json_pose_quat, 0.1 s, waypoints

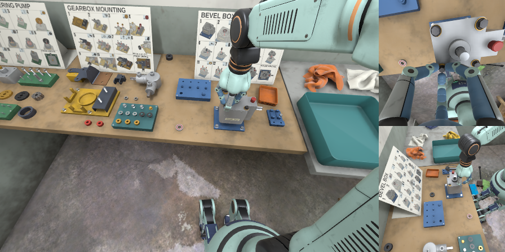R 403 71 145, 0 0 -100, -69 -73 0, 16, tips 0 -16 146, 14 8 146, -14 8 146. Camera 48 210 560, 53 0 -85, 0 -100 0
{"arm": {"position": [0.403, 0.071, 0.145], "rotation": [0.000, 0.929, -0.370, 0.000], "gripper": 0.016, "thumb": [0.000, -0.016, 0.146], "index": [0.014, 0.008, 0.146], "middle": [-0.014, 0.008, 0.146]}}

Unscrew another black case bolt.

{"arm": {"position": [0.403, 0.072, 0.146], "rotation": [0.000, 0.928, -0.371, 0.001], "gripper": 0.015, "thumb": [0.000, -0.014, 0.146], "index": [0.013, 0.006, 0.146], "middle": [-0.013, 0.008, 0.147]}}
